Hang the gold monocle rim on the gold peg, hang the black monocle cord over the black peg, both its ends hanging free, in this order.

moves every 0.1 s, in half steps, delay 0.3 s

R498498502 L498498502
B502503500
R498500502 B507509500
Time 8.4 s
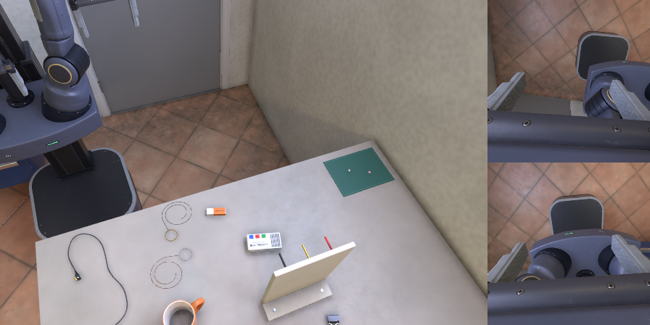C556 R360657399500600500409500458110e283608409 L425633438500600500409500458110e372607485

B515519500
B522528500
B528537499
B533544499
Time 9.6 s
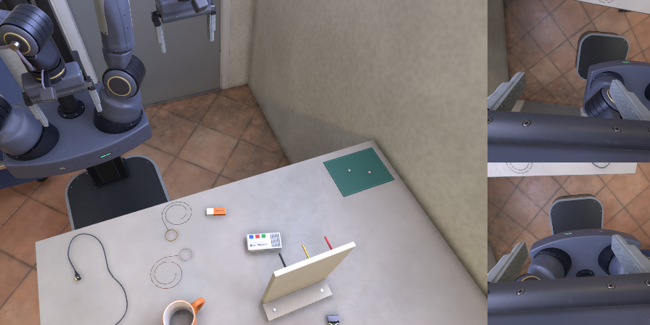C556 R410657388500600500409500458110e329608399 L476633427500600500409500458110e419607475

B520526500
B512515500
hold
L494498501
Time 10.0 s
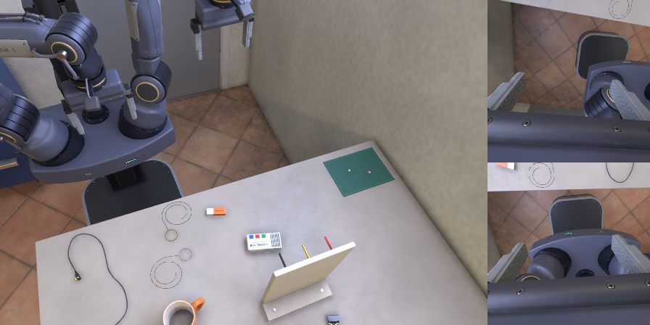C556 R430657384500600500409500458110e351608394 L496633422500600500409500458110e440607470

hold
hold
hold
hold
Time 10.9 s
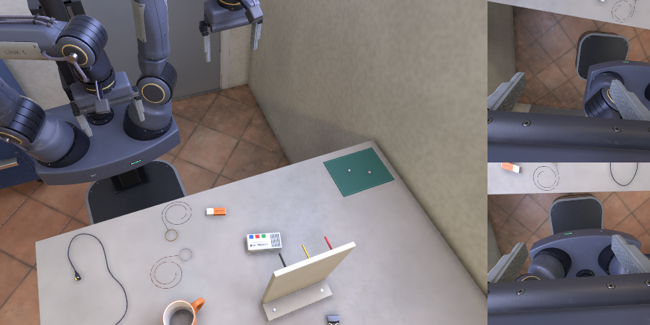C556 R433657383500600500409500458110e356608393 L499633421500600500409500458110e445607468

L464572450500504500488
L461582444500504500500
L461582442498506500495e500500498
L461582442498506500500
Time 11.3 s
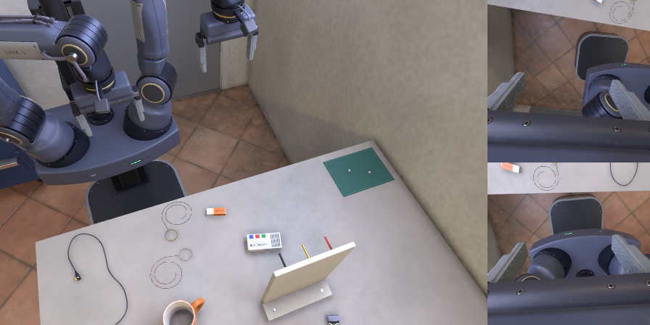C556 R433657383500600500409500458110e356608393 L496640417500600501409500459110e444607469

L461586440498504500495
L461584442498504500500
L463584442498504500495
L463580442500506500500
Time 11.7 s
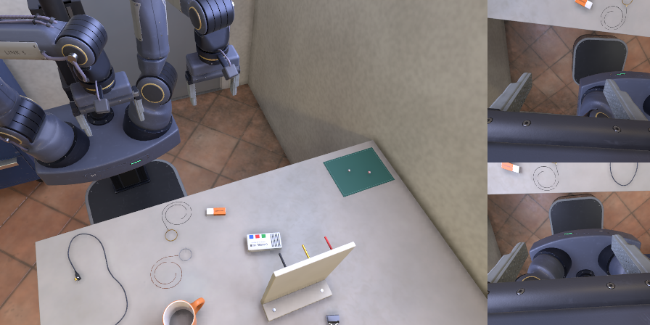C556 R433657383500600500409500458110e356608393 L488658405500600501407500463094e445607469

L465576445498506500495
L465578445e664556465
L461582440498504502496e644562437
L460586438500506500500e610560414
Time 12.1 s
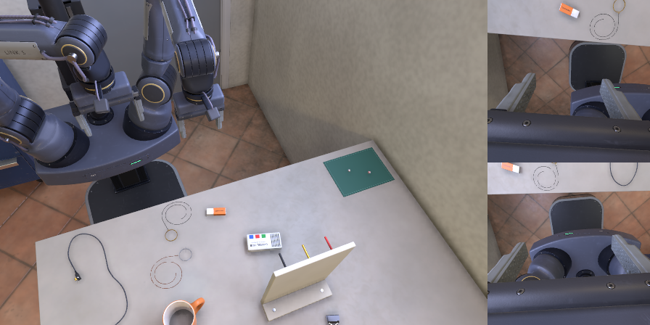C556 R433657383500600500409500458110e356608393 L480675393500600501406501466084e460609467

L460586438498506500495e579554407
L461584442498504500500e555550409
L461586444498504500496e541550405
L463588446498504500500e529550406
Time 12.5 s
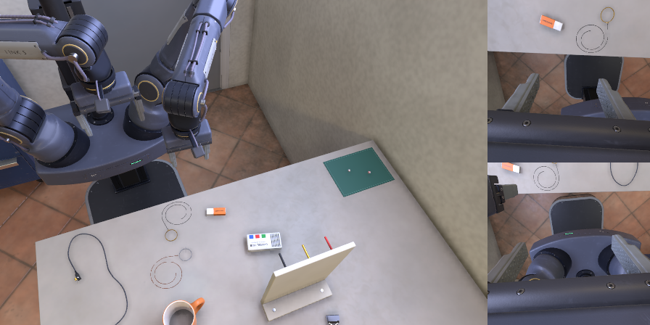C556 R433657383500600500409500458110e356608393 L473693380500600501405500469075e490621455

L467586449498504500495e520550411
L468590451500504500500e514554413
L470592453500504500495e508556416
L474592457498504500500e503556424
